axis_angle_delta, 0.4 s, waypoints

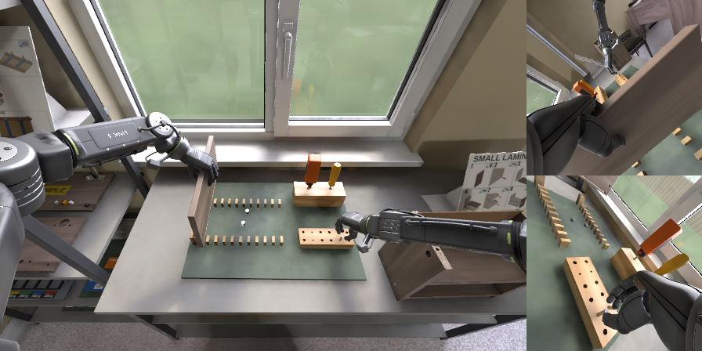R 493 -259 826, 0 0 -100, 89 46 0, 14, tips 13 27 104, 20 53 105, 5 53 105, -8 34 55, -18 32 50. L 585 173 975, 0 1 -100, 1 100 1, 9, tips 13 -29 104, 18 -50 106, 6 -51 105, -11 -53 103, -25 -52 92. Base. Head 0 46. Camera 136 0 1472, 69 0 -72, 0 -100 0

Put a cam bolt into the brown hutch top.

right position: -0.1 0.0 -2.4; rotation: 0.01 0.02 1.00 2.5; gripper: 1.6; thumb: 0.0 -0.2 0.0; index: 0.0 0.0 0.0; middle: 0.0 0.2 0.0; ring: 0.0 0.0 0.2; little: 0.0 0.1 0.0
left position: 0.0 0.0 0.2; gripper: 0.0; thumb: 0.9 -4.5 -3.6; index: -0.2 3.0 -1.8; middle: -0.1 1.6 -0.8; ring: 0.0 -0.1 0.0; little: 0.0 0.1 0.0
base: 0.0 0.0 0.0
